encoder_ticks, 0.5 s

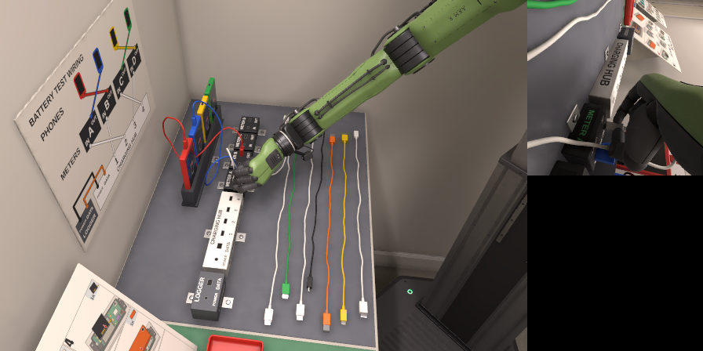R joints -13 36 56 24 -29, 411 -519 46, 61 -62 -50, 75 66 9, 1, tips 14 36 105, 18 58 110, 7 46 62, -10 43 56. Torso joints 893. Base. Camera 794 96 824, -42 -54 -73, -79 61 0
1905,2454,2686,2324,1713,1,14,36,105,18,58,110,7,46,62,-10,43,56,893,0,0,2048

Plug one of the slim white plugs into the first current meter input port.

1906,2454,2686,2315,1719,0,20,55,93,23,37,94,7,46,62,-10,43,56,893,0,0,2048
